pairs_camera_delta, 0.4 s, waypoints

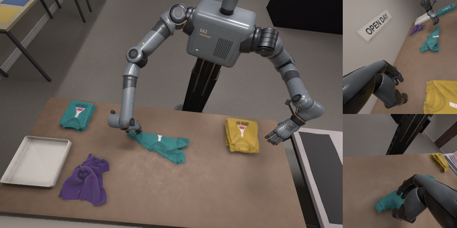R -259 108 1054, -27 55 79, 86 -22 45, 35, tips 16 21 123, 26 72 124, 6 73 124, -15 73 121. L 542 118 874, -7 49 87, 76 -53 37, 31, tips 17 -23 124, 26 -70 125, 6 -71 124, -15 -71 121. Base. Camera 1085, 7 -49 -87

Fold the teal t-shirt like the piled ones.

R: position x=+1 y=-5 z=-8 rotation rx=-0.1 ry=+0.7 rz=+1.3 grip=+1 thumb thumb_x=+0 thumb_y=+0 thumb_z=+0 index index_x=+0 index_y=+1 index_z=+0 middle middle_x=+0 middle_y=+0 middle_z=+0 ring ring_x=+0 ring_y=+0 ring_z=+0 | L: position x=+1 y=+0 z=+0 grip=+1 thumb thumb_x=+0 thumb_y=+0 thumb_z=+0 index index_x=+0 index_y=+0 index_z=+0 middle middle_x=+0 middle_y=-1 middle_z=+0 ring ring_x=+0 ring_y=+0 ring_z=+0 | base forward=+0 left=+0 turn_left=+0.0
